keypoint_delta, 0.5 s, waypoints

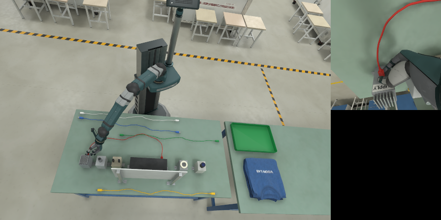R -378 1370 387, -72 32 -61, 40 91 0, 9, tips 17 30 124, 16 63 126, 6 45 63. Base. Camera 2248, 12 85 51, 99 -14 0

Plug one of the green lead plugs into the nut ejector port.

R531474527499492499506507499t499494500i499506499m500498511 B500500499
